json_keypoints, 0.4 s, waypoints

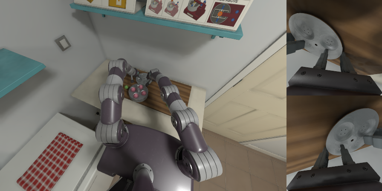R 660 152 41, 46 21 -86, 0 97 24, 40. L 659 286 42, 49 -20 -85, 0 97 -24, 40. Base. Head 18 57. Camera 10 23 767, 51 16 -84, 30 -95 0
{"right": {"points": [605.0, 126.2, 144.9, 660.2, 122.9, 34.3, 660.1, 180.8, 48.6]}, "left": {"points": [600.0, 310.5, 143.1, 659.0, 314.9, 34.5, 659.1, 256.9, 48.6]}, "base": [0.0, 0.0, 0.000], "head": [0.307, 1.000]}

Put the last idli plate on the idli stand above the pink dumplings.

{"right": {"points": [605.5, 128.9, 151.5, 660.9, 126.5, 41.0, 660.8, 183.9, 55.6]}, "left": {"points": [601.6, 307.1, 149.6, 660.7, 310.9, 41.0, 660.5, 253.0, 55.3]}, "base": [0.1, 0.0, 0.000]}
